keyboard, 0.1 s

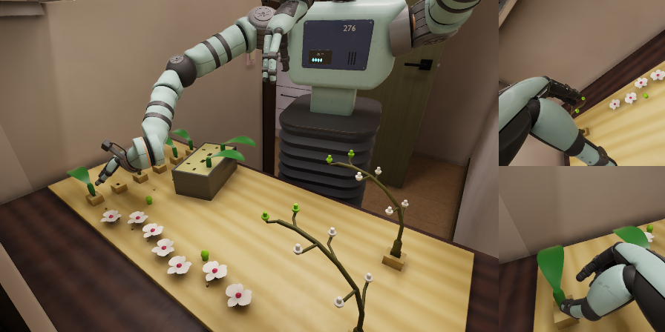R -419 390 644, -76 60 -26, -28 5 96, 18, tips 13 18 105, 13 61 106, 6 36 62. L 50 97 526, 0 100 0, 41 0 91, 81, tips 13 10 103, 18 -89 104, 3 -89 105. Base. Camera 474, -1 49 87, 100 3 0

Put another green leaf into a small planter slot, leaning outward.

R> a2 f2 s1
